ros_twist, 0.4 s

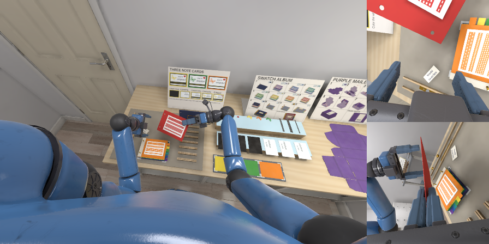R 490 85 215, -23 92 -32, 55 -15 -82, 5. L 447 295 184, 49 -13 -86, -87 -2 -49, 94. Base. Head 11 57. Camera 99 13 843, 53 11 -84, 20 -98 0

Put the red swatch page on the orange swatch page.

right_twist: {linear: {x: 0.006, y: 0.178, z: -0.025}, angular: {x: 0.00, y: 0.00, z: 0.00}}
right_gripper: {position: 0.000}
left_twist: {linear: {x: 0.035, y: -0.017, z: 0.050}, angular: {x: 0.21, y: -0.23, z: -0.48}}
left_gripper: {position: 0.094}
cmd_vel: {linear: {x: 0.000, y: 0.000}, angular: {z: 0.000}}
head: {pan: 0.00, tilt: 0.00}
